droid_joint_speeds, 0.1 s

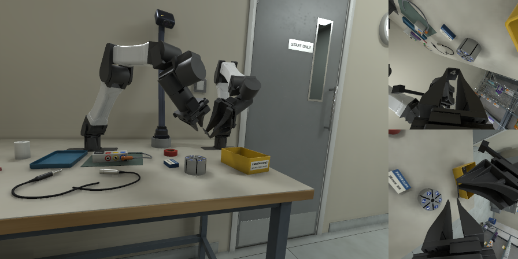R joints 36 41 55 66 52 34, 365 75 995, -17 64 -75, -8 75 66, 17. L joints 9 -10 129 24 39 -16, 334 130 969, 25 -83 -51, 76 49 -43, 24. Camera 931 -104 1057, -95 28 -12, 28 96 5

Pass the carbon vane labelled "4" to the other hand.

[0.04, 0.00, 0.11, -0.24, -0.04, 0.33, 0.78, 0.00, 0.00, 0.00, 0.00, 0.00, 0.00, 0.72]
